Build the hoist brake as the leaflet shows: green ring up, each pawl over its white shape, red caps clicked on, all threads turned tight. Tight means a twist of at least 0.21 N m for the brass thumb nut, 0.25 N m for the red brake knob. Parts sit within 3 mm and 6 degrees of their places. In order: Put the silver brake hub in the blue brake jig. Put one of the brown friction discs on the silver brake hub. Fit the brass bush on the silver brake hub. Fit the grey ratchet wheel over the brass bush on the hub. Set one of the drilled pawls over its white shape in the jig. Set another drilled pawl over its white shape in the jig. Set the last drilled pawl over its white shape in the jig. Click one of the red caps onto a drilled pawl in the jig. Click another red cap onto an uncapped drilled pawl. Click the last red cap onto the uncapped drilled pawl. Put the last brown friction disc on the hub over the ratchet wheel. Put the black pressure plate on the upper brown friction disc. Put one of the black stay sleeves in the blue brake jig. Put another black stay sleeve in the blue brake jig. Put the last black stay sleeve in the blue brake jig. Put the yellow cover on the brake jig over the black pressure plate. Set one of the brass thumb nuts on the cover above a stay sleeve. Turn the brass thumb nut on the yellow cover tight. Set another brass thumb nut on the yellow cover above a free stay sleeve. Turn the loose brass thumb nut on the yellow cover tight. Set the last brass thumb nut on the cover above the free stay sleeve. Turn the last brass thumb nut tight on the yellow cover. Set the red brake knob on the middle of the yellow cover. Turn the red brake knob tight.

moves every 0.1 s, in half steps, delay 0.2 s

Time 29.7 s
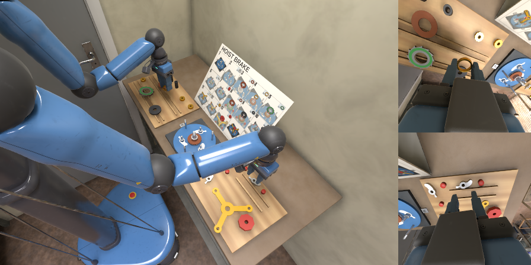C553 R543680333500600500559500419033e467625310 L457672440506599491573489432036e388632403

L558500392502486504500
L558500392504486504500
L558500392504486504500
L558500394504488504500
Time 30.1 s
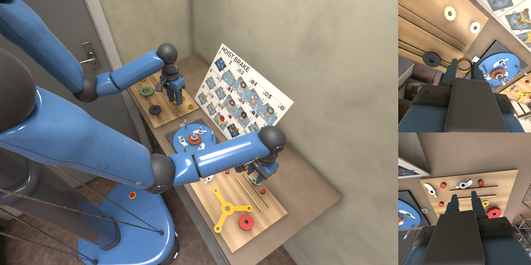C553 R543680333500600500559500419033e467625310 L469673417503600495580495440036e392632398

L558498396502490502500
L552500403502490502500
L544500421502492502500
L533500440500494500500
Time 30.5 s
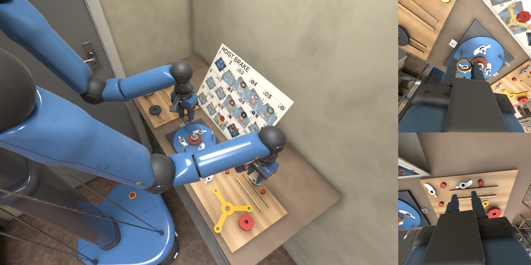C553 R543680333500600500559500419033e467625310 L482673394501600499585499448036e401630393

L520504463
L509508481500498500500
L504504494
L502500498
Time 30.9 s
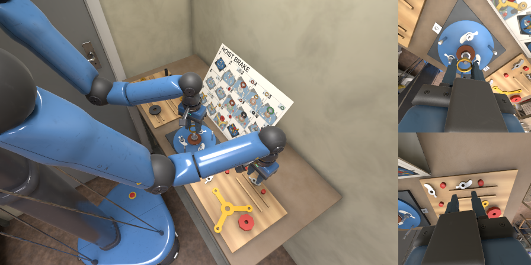C553 R543680333500600500559500419033e467625310 L488674382500600500587500451036e409627389

hold
hold
hold
L498512500506500498500
L498524500510502493500
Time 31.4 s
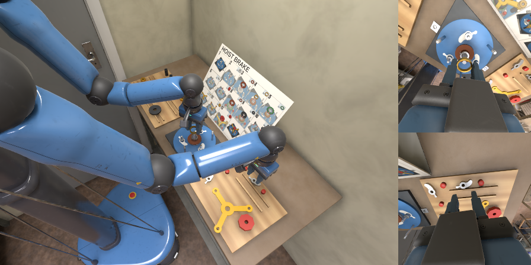C553 R543680333500600500559500419033e467625310 L488674382500600500588500452036e409627388

L500532498514500491500
L500534496516500491500
L498532496514500491500
L500524498510500493500
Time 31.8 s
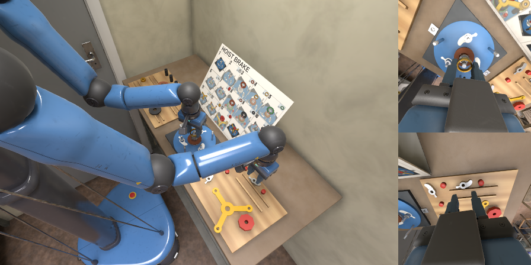C553 R543680333500600500559500419033e467625310 L488680381504600508588500452036e407627387

L500516500
L500512502502500498500
L500506504
L502502504498500502500
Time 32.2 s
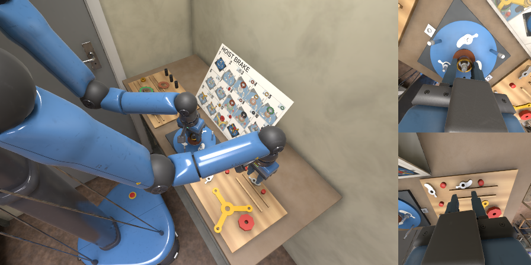C553 R543680333500600500559500419033e467625310 L488685381508599514587500451036e405628386

L502502504492500504500
L502502502486500507500
L502504502482500509500
L500504500484500509500
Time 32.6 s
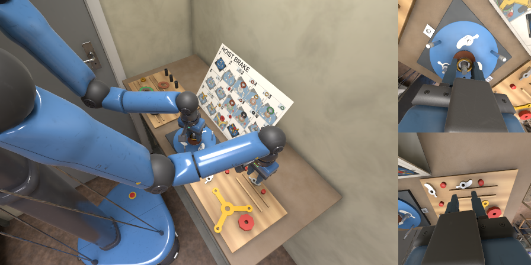C553 R543680333500600500559500419033e467625310 L488686382506599510587500452036e405628386

L500502500490500505500
hold
hold
L500506500498500500500
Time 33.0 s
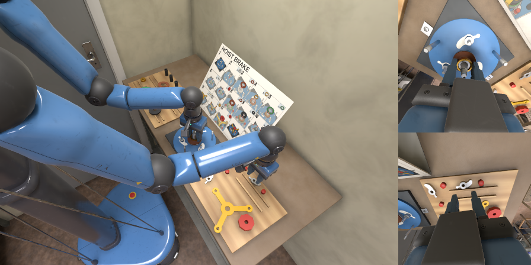C553 R543680333500600500559500419033e467625310 L488687382501600501588500452036e408627388

L500512498
L500510498498500502500
hold
hold
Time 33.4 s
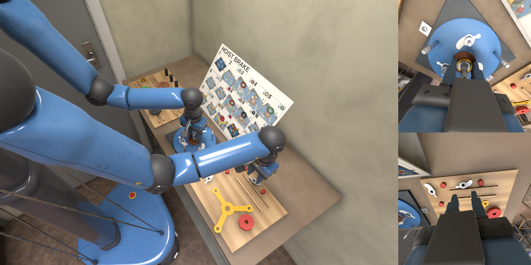C553 R543680333500600500559500419033e467625310 L488688382500600500588500452036e408627388

hold
L500500500500500500510
L500500500500500500508
hold
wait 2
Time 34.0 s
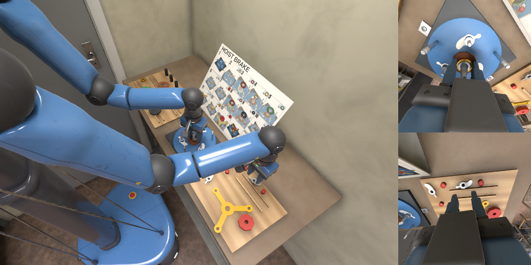C553 R543680333500600500559500419033e467625310 L488688382500600500588500452040e409627388

hold
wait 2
L498478500500500500540
L498454502500500500540
L492436508500500500540
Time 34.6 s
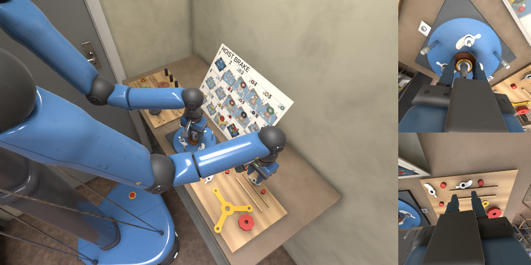C553 R543680333500600500559500419033e467625310 L488688382500600500588500452044e409627388

L483430521500500502540
L466454542498500502535
L450486565498498504500
L433500584498498504500
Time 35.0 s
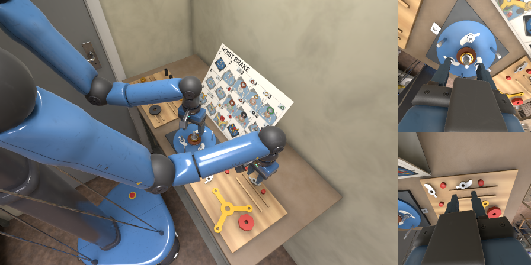C553 R543680333500600500559500419033e467625310 L487675384500600500588500452071e408627389

L423500597498498506500
L420500599498496506500
L420500599498496506500
L422502599498498506500
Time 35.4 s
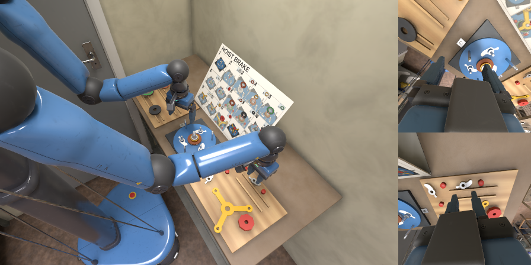C553 R543680333500600500559500419033e467625310 L473673401497600497588502453091e397631394

L422500599498498504500
L422500601502496502500
L422502603504496500500
L422502603504496502500
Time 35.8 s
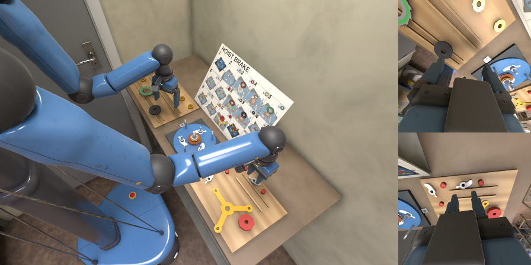C553 R543680333500600500559500419033e467625310 L455673423494600495589503455091e387633397

L422500601
L427500592504498506500
L436506580502498508500
L453528557495498512500
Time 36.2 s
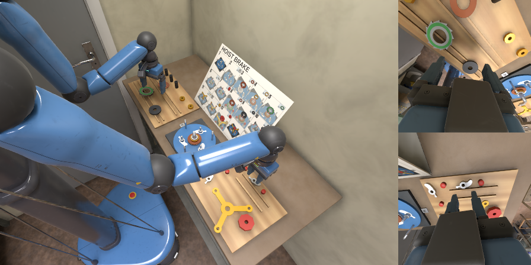C553 R543680333500600500559500419033e467625310 L438673445494600496590504457091e381634398

L468548536489498515500
L483548519491500511500
L494538506
L500520500
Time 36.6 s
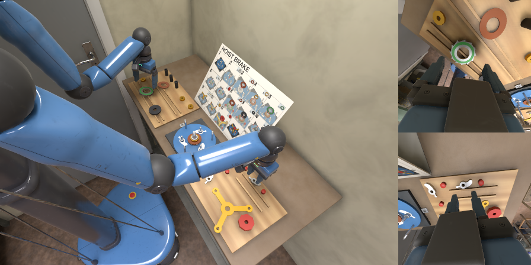C553 R543680333500600500559500419033e467625310 L427679458486599492590509458091e383633403

hold
hold
hold
L500500502
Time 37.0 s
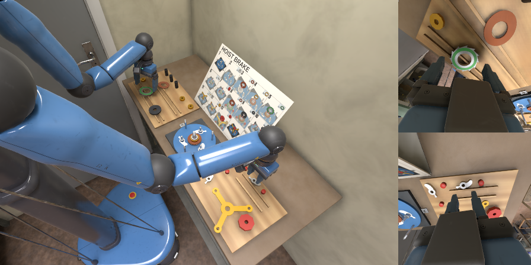C553 R543680333500600500559500419033e467625310 L426685459484598490590510458091e384633404

hold
hold
hold
L496518498
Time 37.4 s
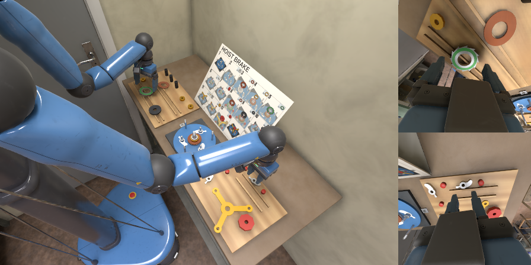C553 R543680333500600500559500419033e467625310 L426685459484598490590511458091e384633404

L494536496
L494536496
L494526498
L496516498
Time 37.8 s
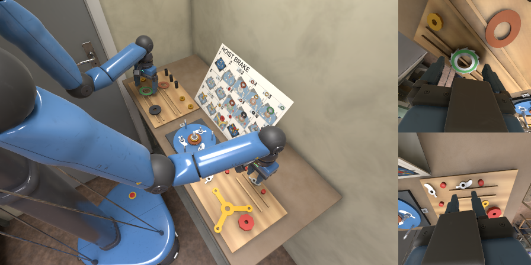C553 R543680333500600500559500419033e467625310 L425689459484598490590511458091e383633403

hold
hold
hold
L500498500500498502479
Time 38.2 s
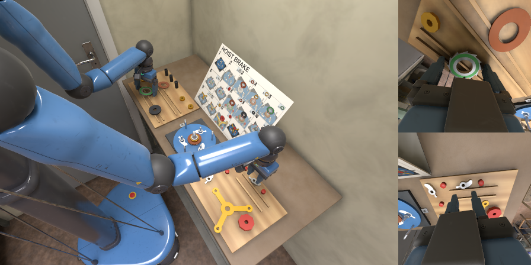C553 R543680333500600500559500419033e467625310 L425692458484598490590510458091e383633403

hold
L500500500500500500500
hold
hold
hold
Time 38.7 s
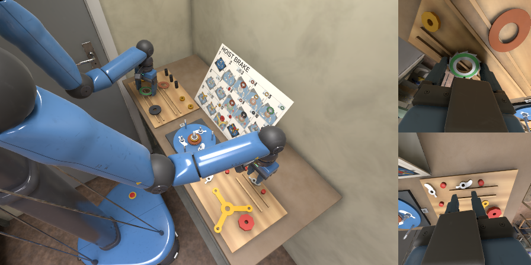C553 R543680333500600500559500419033e467625310 L425692458483598490590511459079e383633403

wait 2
L500480500
L502456500502500498500
L510426495506500494500
L517408487509502489500
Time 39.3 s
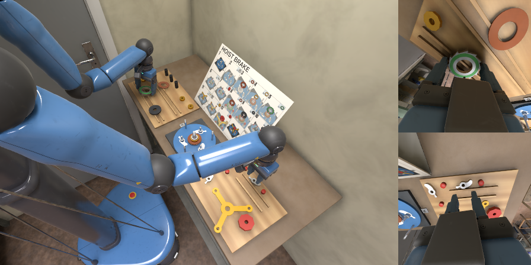C553 R543680333500600500559500419033e467625310 L425689459484598491590511459079e383633403

L532430466509502489500
L547464445508500492500
L560486424502500494500
L571496412498500494500
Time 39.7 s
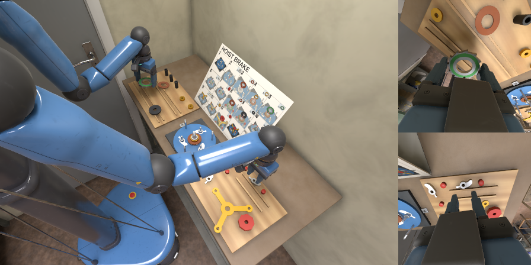C553 R543680333500600500559500419033e467625310 L430674453491600497591507459079e381633400

L577500405
L577500403496500498500
L577498403496500500500
L575498404
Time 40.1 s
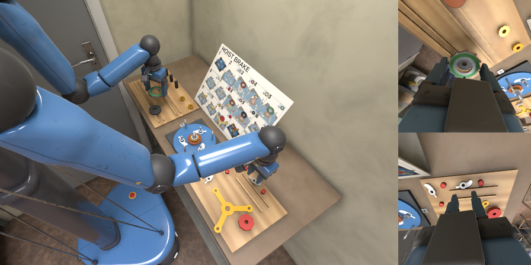C553 R543680333500600500559500419033e467625310 L446673434494600497591505459079e382634397

L577500403500500498500
L579500405502502494500
L579498405502502494500
L577498405502500494500
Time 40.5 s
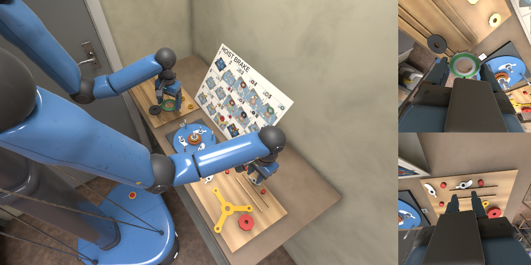C553 R543680333500600500559500419033e467625310 L463673413494600497591504458079e390633396

L575498410502500494500
L569498416502500496500
L558498429500500496500
L545500445500500496500
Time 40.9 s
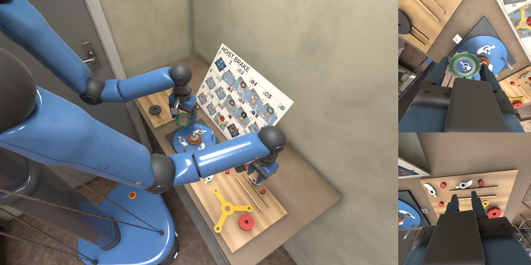C553 R543680333500600500559500419033e467625310 L479673392498600500591502458079e401630392

L528504468
L515506483
hold
hold
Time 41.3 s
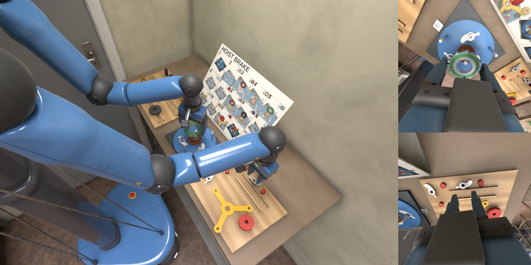C553 R543680333500600500559500419033e467625310 L488674382499600500591501458079e409627388

hold
L500500500
hold
hold
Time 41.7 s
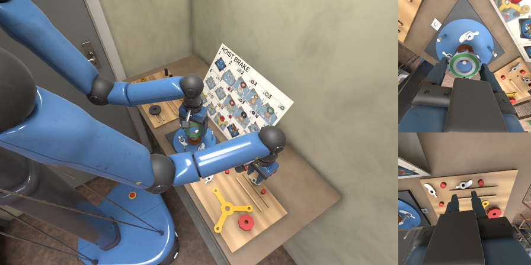C553 R543680333500600500559500419033e467625310 L488674382500600500591500458079e410626388

hold
L498510500506500496500
L498522498512500493500
L498532498516500493500
L498536498518500493500
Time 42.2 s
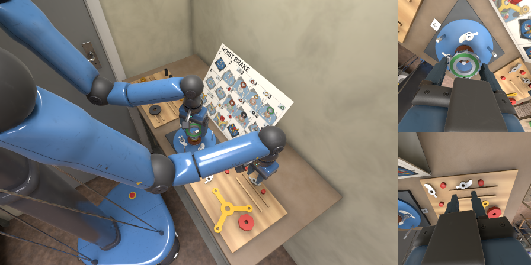C553 R543680333500600500559500419033e467625310 L488676382501600501591500458079e409627388

L498532498516500493500
L498524500512500493500
L500516500
L500510500
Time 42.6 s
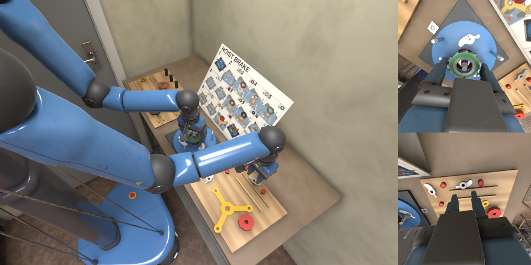C553 R543680333500600500559500419033e467625310 L488683381506599514591501458079e406628386

L500504504
L502500506
L502500504492500502500
L500500500484500507500
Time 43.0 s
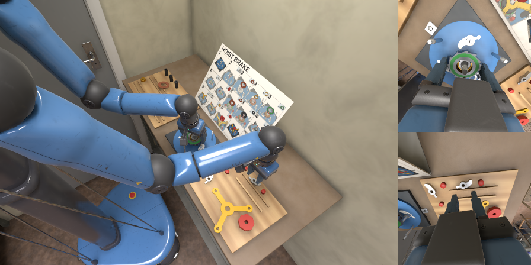C553 R543680333500600500559500419033e467625310 L488686382507598516591500458079e405628386

L500502500482498509500
L500502500484500509500
L498502500490500505500
hold
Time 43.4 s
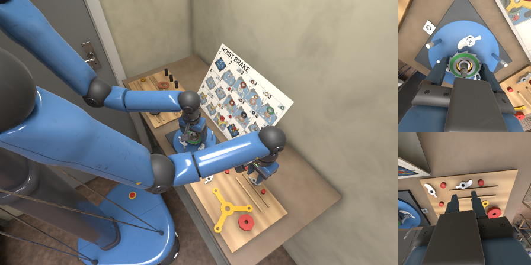C553 R543680333500600500559500419033e467625310 L488687382503600507591500458079e407627387

hold
hold
L500502498498500500500
L500506498496500502500
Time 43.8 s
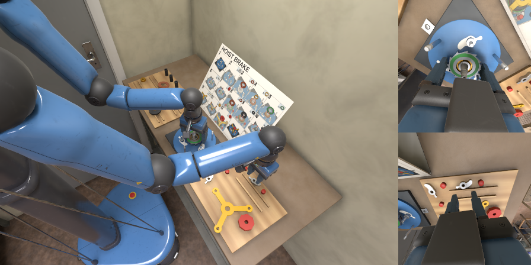C553 R543680333500600500559500419033e467625310 L488688382501600502591500458079e408627388

hold
L500500500
hold
hold
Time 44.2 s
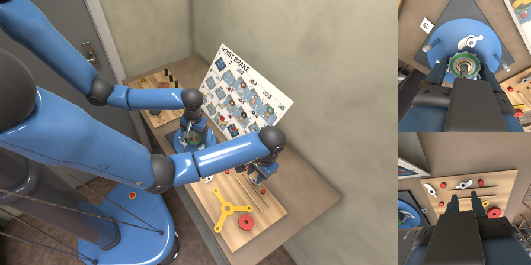C553 R543680333500600500559500419033e467625310 L488689382500600501591500458079e409627388

R494498506 L498498500500500500510
R489500517 L498498500500500500508
R478500535500498500500
R469500552
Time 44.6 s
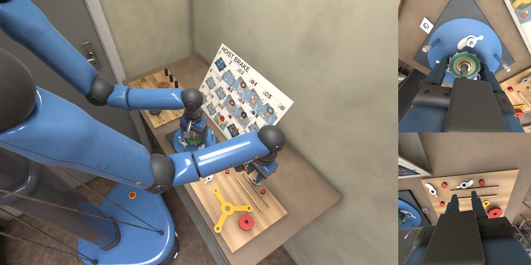C553 R543680334500600500559500419033e467625310 L488689382500600501591500458079e409627388

R460502566 L500498500
R458504571
R465510558
R474516542 L500496500
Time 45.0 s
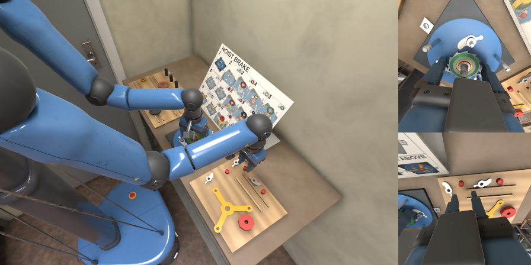C553 R535680346500600499560499420033e463626313 L488688382500600501591500458087e409627388

R485520523 L500480500
R494520508 L498458500
R496512502 L496436508500502500500
L491428521
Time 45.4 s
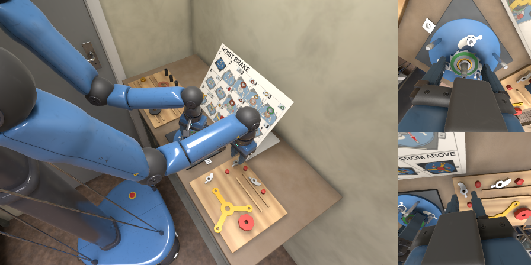C553 R531684354500600499560499420033e461627316 L488685382500600501591500458087e408627388

L479452545498506502500
L468484570498512504500
L459500592496516506500
L454500609496518506500
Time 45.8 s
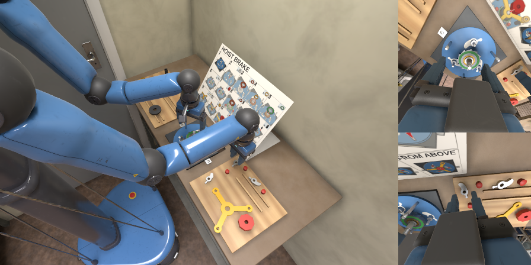C553 R530685354500600500560500420033e460627316 L485673389500600500589500455087e407628390

L449500615496520506500
L448500613496522506500
L450500613496524506500
L450500613496524506500
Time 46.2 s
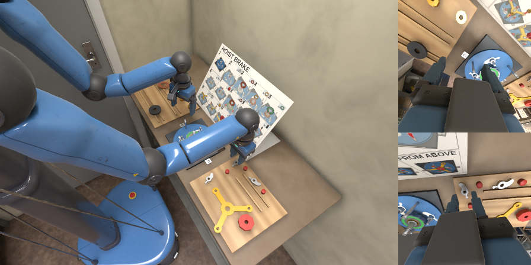C553 R530685355500600500560500420033e460627316 L475673413495600497582502442087e401630397

L451500615494524506500
L451500615494524506500
L451500615496522506500
R500500500 L451500615496522504500
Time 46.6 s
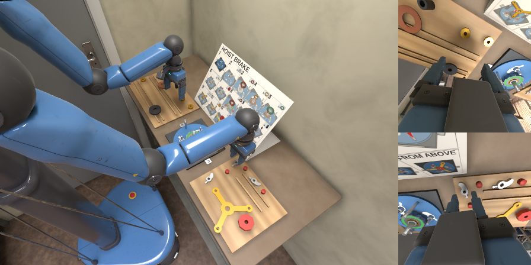C553 R530685354500600500560500420033e460627316 L463673438490599493570502428087e399629404

L452500609494520504500
L456500601496516504500
L467506580498512504500
L477514557498510502500
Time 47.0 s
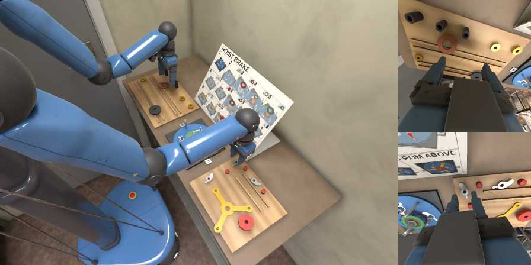C553 R530685354500600500560500420033e460627316 L453674462486599490557500418087e401627414

L486522533
L493524514502502502500
L498516504502502502500
hold
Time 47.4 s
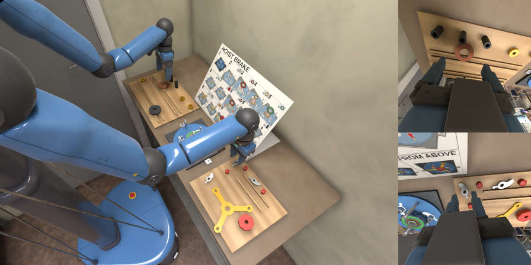C553 R530685355500600500560500420033e460627316 L448677473484598490553499415087e402624421

hold
R500516500
R500534500502502500500
R500536498
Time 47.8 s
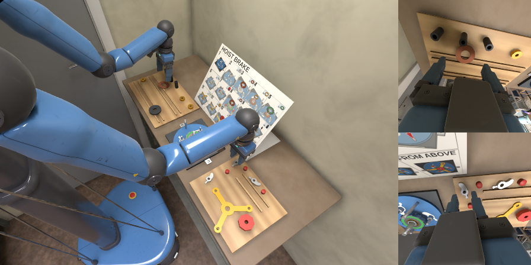C553 R530686354500600500560500420033e460627316 L448679473483598490552500414087e402624422

R498528498500500500500
R498516500
R500504500
hold
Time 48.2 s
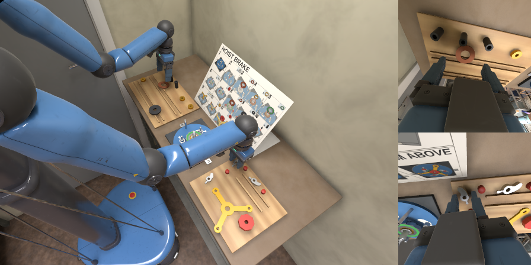C553 R530693354500600500559500420033e460627316 L448679473483598490552500415087e402624421

hold
R500500500500500500479
hold
hold
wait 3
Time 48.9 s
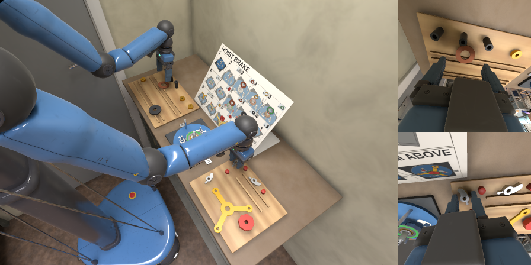C553 R530693354500600500559500420026e461627316 L448679473483598490552500415087e402624421

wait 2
R498478500
R498454500500498500500
R494424502500494500500
R482404507500488500500
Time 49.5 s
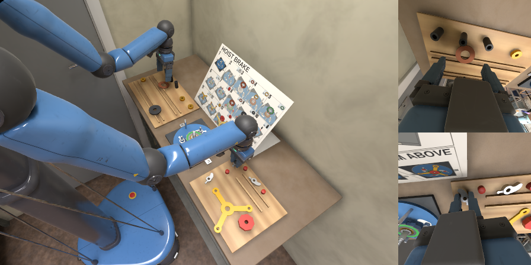C553 R530691354500600500559500420020e460627316 L448679473483598490552500415087e402624421

R461424518500482500500
R437456528500476500500
R414482539500474502500
R400494546500474502500
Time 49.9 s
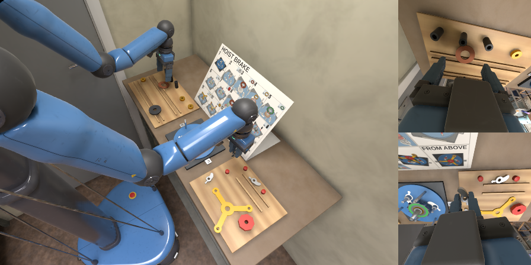C553 R526674356501600500566500425020e458628316 L448679473483598490552500415087e402624421

R400500546500476500500
R410504541500480500500
R434516530500486502500
R459530518500492502500
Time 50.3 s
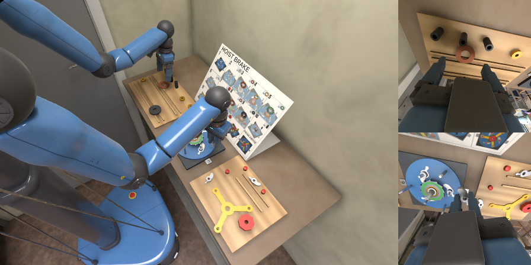C553 R506672366501600500579500439020e446631314 L448679473483598490552500415087e402624421

R480536507
R496532502
R500518500
R500504500
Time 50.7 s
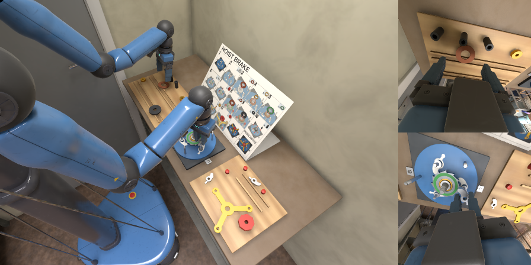C553 R495677370500600500584500445020e441632313 L448679473483598490552500415087e402624421

hold
hold
hold
hold
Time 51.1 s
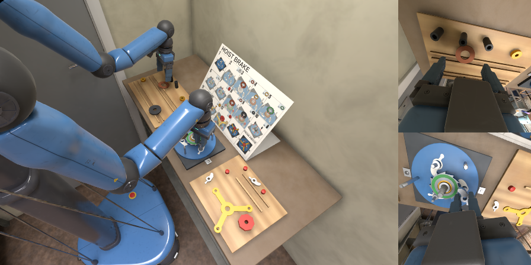C553 R495680370500600500583500445020e441632312 L448679473483598490552500415087e402624421

hold
R500506500
R500514502
R500518500
R500516500
R500514500
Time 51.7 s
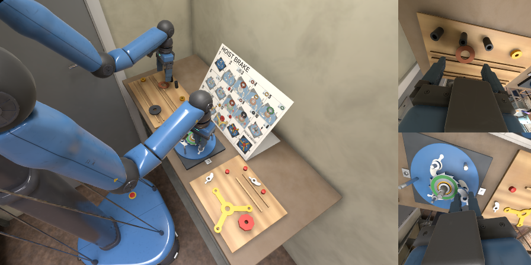C553 R495681370500600500583500445020e441632312 L448679473483598490552500415087e402624421

R500516500
R500514500
R500510500
R500506500
